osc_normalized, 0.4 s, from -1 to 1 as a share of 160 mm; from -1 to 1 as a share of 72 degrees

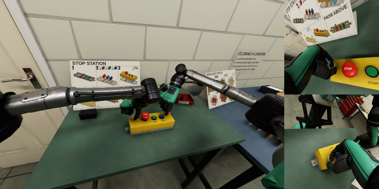R 451 -317 957, 0 0 -100, -52 85 0, 7, tips 15 32 124, 16 64 125, 7 44 73, -10 40 65, -21 39 58. L 476 -129 959, 0 1 -100, -94 -35 0, 7, tips 16 -31 124, 15 -63 125, 6 -43 73, -10 -40 65, -21 -39 59. Base. Camera 153 -34 1297, 78 -33 -53, -36 -93 5

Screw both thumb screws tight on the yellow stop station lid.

[-0.002, -0.001, 0.000, -0.001, 0.000, -0.614, 1.00, 0.003, 0.041, -0.014, 0.004, -0.042, -0.019, 0.000, 0.001, -0.015, 0.000, 0.000, -0.016, 0.005, 0.004, -0.015, -0.004, -0.001, 0.001, -0.002, 0.005, -0.615, 1.00, 0.005, -0.057, -0.026, 0.010, 0.052, -0.025, 0.000, -0.001, -0.016, 0.000, 0.000, -0.016, 0.002, -0.004, -0.015, 0.000, 0.000, 0.000]
